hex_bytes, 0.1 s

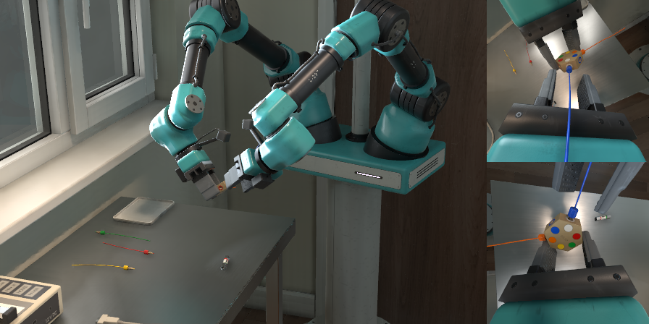R -87 714 1788, 53 77 -36, -18 -31 -93, 45. L -27 677 1754, -63 64 43, 75 38 53, 38. Camera 1611, -1 34 94, 100 2 0

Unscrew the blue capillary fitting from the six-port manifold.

800800800800800800A1C8037FB8057F57FA87A97E
